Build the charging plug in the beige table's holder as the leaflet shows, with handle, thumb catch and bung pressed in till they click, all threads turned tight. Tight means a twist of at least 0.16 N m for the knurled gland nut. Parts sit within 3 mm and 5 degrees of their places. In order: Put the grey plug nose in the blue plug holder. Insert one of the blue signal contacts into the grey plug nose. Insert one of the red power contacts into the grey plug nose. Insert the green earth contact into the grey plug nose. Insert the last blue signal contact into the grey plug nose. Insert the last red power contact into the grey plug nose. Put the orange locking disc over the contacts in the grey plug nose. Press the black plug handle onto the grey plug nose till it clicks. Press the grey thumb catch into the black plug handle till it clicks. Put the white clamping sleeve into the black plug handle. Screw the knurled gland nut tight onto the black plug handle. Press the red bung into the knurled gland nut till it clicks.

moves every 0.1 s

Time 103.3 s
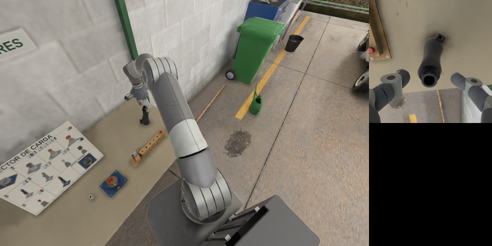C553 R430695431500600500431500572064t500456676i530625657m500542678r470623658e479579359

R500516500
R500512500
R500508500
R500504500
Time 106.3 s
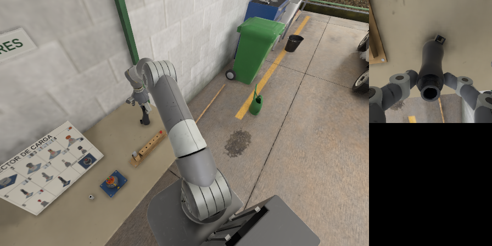C553 R430701431500600500431500572035t500469675i530599675m500528677r470599675e478582360

Ri500497501r500499500
hold
R500498500r500498501
R500492500i500498501r500497501
R499485499500499500500
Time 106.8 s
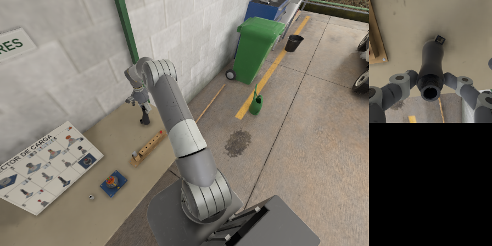C553 R430699431500600500431500572036t500469675i530595676m500528678r470596676e478581359

R497478490500496500500
R493474479500493500500t500518495m500472490r500499500
R488474467500487500500t500521493m500467487
R485478457500481500500t500525491m500462483
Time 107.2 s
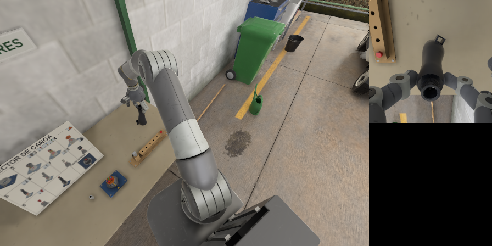C553 R426688420500600500420499560035t500470675i530594677m500528678r470595676e479570354

R484483453500475499500t500528489m500457479
R483485452499471499500t500532487m500453476
R483488452499470500500t500535485m500449472
R483489452499469500500e505481485
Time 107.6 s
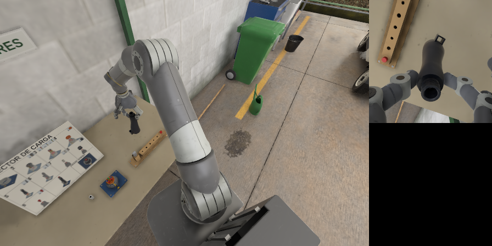C553 R419682398500600500402500520034t500471675i530594677m500528677r470595676e480558345

R484490451499469499500t500534485e504484486
R483490452499470500500
R482492451499470500500
R483492451500470500500
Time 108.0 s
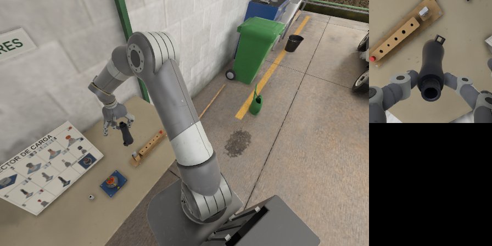C553 R411678376500600500404500472034t500471675i530594677m500528677r470595676e481551338

R483493451500470500500
R483494451499469500500
R483495451499469499500
R483496451499470500500
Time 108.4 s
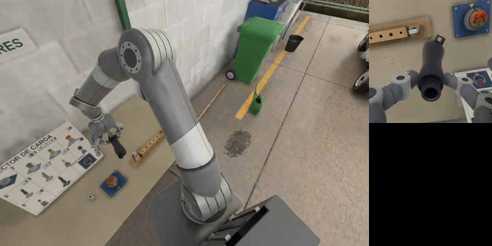C553 R404676354500600500428501430034t500471675i530594677m500528677r470595676e479547332

R483497450499470500500
R483497451500470500500
R483499451500472500500
R483502452499475500500
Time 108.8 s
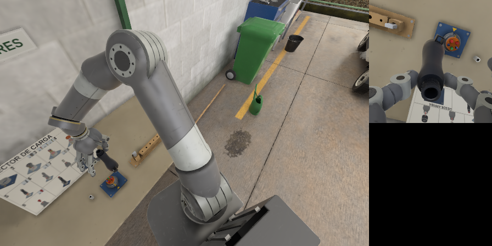C553 R396675332500600500466500406034t500471675i530594677m500528677r470595676e475546327

R485505458499481500500
R489507467499487500500
R494510481499493500500
R498512493
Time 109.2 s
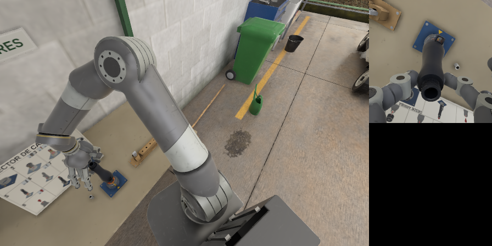C553 R392679320501600500483500401034t500471675i530594677m500528677r470595676e469548326

R499508498
R500502500500500500500
hold
hold
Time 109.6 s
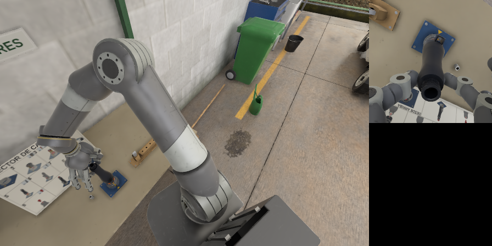C553 R391681319501600500483500401034t500471675i530594677m500528677r470595676e468549326

R500502502498502500500
R500505503497504499500
R500507502498503499500
R499507501
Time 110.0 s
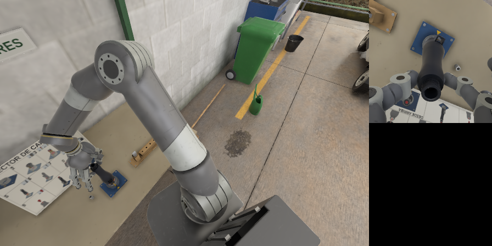C553 R391683320502600497480497402034t500471675i530594677m500528677r470595676e467551328

R500506500
R500505500
R501507500
R501510500
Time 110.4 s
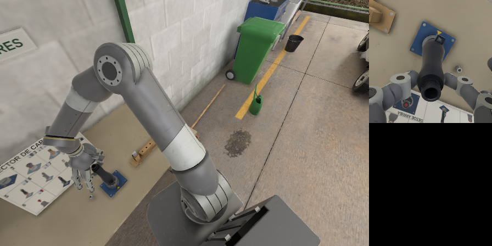C553 R391687320502600497480497402034t500471675i530594677m500528677r470595676e465553329

R500511499
R500511499
R502513500
R503515499
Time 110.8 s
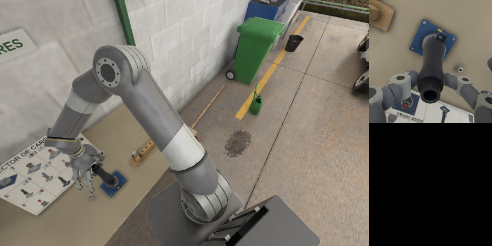C553 R390689321501600497480497402033t500471675i530594677m500527676r470595676e463554329

R504517498
R504518498
hold
R506517497t500535485m500452475
hold
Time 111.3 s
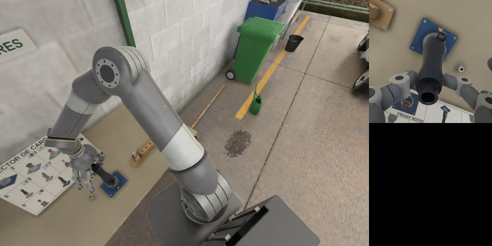C553 R389689321500600497480497402033t500469675i530594677m500525675r470595676e463555329

hold
R505508497
R505501497
R504497498
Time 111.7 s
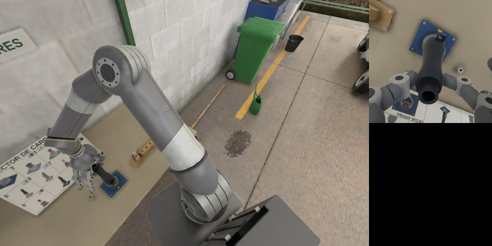C553 R391688320501600497479497402033t500469675i530594677m500526675r470595676e464554329

R503494499
R501494500
R500495500
Rm500451473
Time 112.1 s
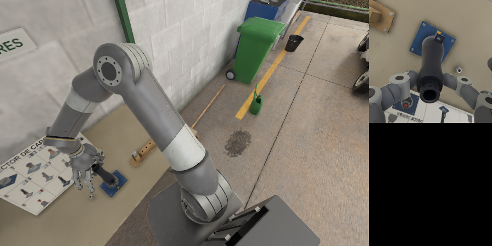C553 R391686320501600497480497402033t500470675i530594677m500526676r470595676e465553329

R500498500
hold
hold
hold
hold
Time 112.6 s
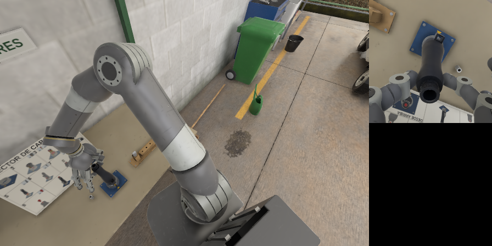C553 R391686320501600497480497402033t500470675i530594677m500526676r470595676e465553328

hold
R500495500500502500500
R500490499501503501500
R501488499501502502500
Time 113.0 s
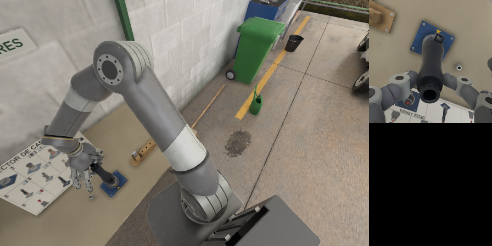C553 R391683320500600498477498403033t500470675i530594677m500526676r470595676e467551327

R501489498501502501500
R500493499
hold
hold
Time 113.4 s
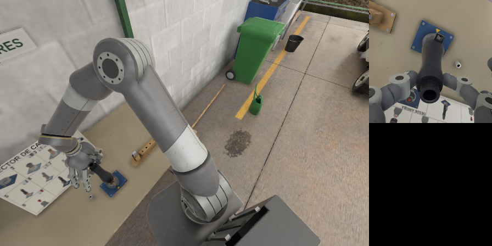C553 R391681320500600498475498403033t500470675i530594677m500526676r470595676e468549326

hold
R501503501499500501500
R501506501499499501500
R501507501500499501500
